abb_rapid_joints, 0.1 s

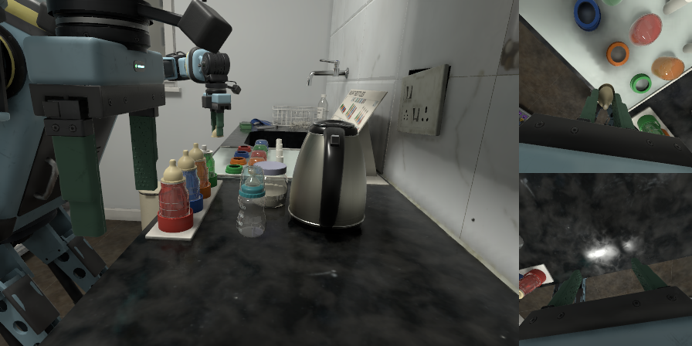R joints 111 81 -69 115 97 -105 35, 402 -431 180, 0 1 -100, -1 -100 -1, 89. L joints 142 80 -111 138 -84 90 -87, 338 337 121, 2 1 -100, 59 -81 0, 25. Torso joints 416. Base. Camera 534 -680 276, -5 96 -27, 100 6 3
T_ROB_R: MoveAbsJ [111.2,80.9,-68.9,114.8,97.0,-105.0,35.2], vmax, fine, tool0;
T_ROB_R: g_MoveTo 88.8;
T_ROB_L: MoveAbsJ [141.6,80.4,-110.6,137.7,-84.5,90.1,-87.5], vmax, fine, tool0;
T_ROB_L: g_MoveTo 25.2;
Set_torso [415.7];
Set_base [0.0,0.0,0.0];

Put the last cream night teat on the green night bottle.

T_ROB_R: MoveAbsJ [111.4,80.9,-68.7,114.8,97.1,-105.2,35.2], vmax, fine, tool0;
T_ROB_L: MoveAbsJ [144.6,69.9,-112.2,139.3,-80.8,85.7,-76.8], vmax, fine, tool0;
T_ROB_L: g_MoveTo 20.7;
Set_torso [414.5];
Set_base [0.1,0.1,0.0];
